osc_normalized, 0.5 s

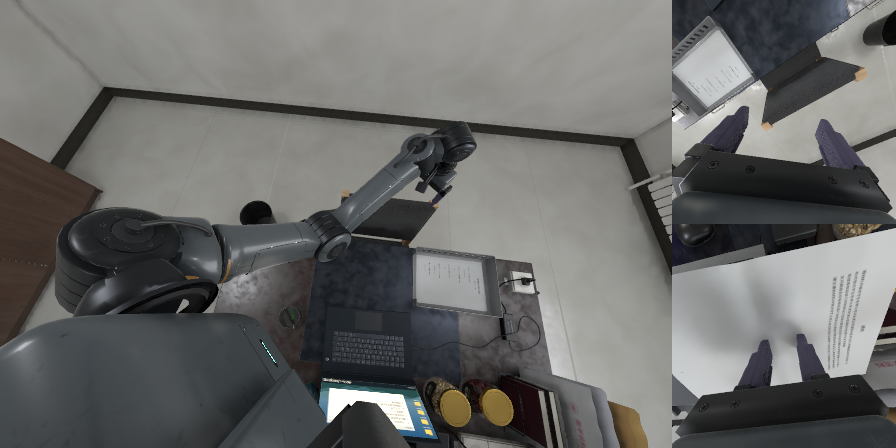R 281 -719 1060, -4 -4 -100, 74 67 -5, 36. L 620 137 1191, 0 0 -100, 0 100 0, 94. Base. Head 50 69. Camera 196 42 1796, 23 28 -93, 76 -65 0

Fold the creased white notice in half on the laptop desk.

[-0.007, -0.007, 0.030, 0.065, -0.071, 0.003, 0.24, 0.000, 0.000, 0.000, 0.000, 0.000, 0.000, -1.00, 0.000, 0.000, 0.000, 0.000, 0.000]
